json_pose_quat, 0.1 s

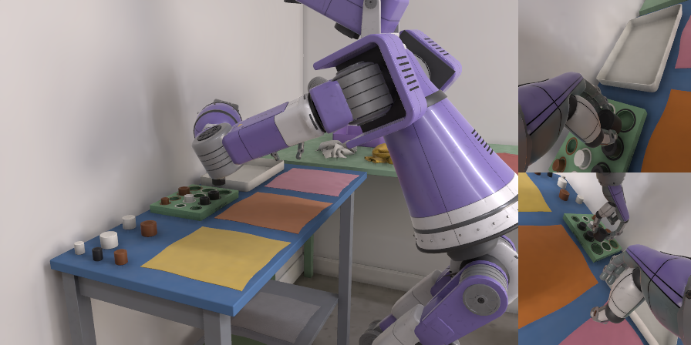R 433 -222 123, 0 0 -100, 84 54 0, 50, tips 15 15 124, 23 79 125, 6 79 125, -10 40 66. L 580 -64 86, -1 1 -100, -81 59 1, 33, tips 15 -22 124, 23 -69 125, 6 -71 125, -10 -43 56. Base. Camera -226 1071 484, 49 -83 -27, -86 -50 -2
{"right": {"position": [0.433, -0.222, 0.123], "rotation": [0.002, 0.478, 0.878, 0.000], "gripper": 0.050, "thumb": [0.015, 0.015, 0.124], "index": [0.023, 0.079, 0.125], "middle": [0.006, 0.079, 0.125], "ring": [-0.010, 0.040, 0.066]}, "left": {"position": [0.580, -0.064, 0.086], "rotation": [0.001, 0.455, -0.890, -0.004], "gripper": 0.033, "thumb": [0.015, -0.022, 0.124], "index": [0.023, -0.069, 0.125], "middle": [0.006, -0.071, 0.125], "ring": [-0.010, -0.043, 0.056]}, "base": [0.000, 0.000, 0.000]}

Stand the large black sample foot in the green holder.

{"right": {"rotation": [0.002, 0.477, 0.879, 0.000], "thumb": [0.015, 0.014, 0.124]}, "left": {"position": [0.582, -0.085, 0.077], "rotation": [0.000, 0.455, -0.890, -0.002], "gripper": 0.018, "thumb": [0.016, -0.036, 0.121], "index": [0.023, -0.063, 0.124], "middle": [0.006, -0.064, 0.123], "ring": [-0.010, -0.044, 0.056]}}
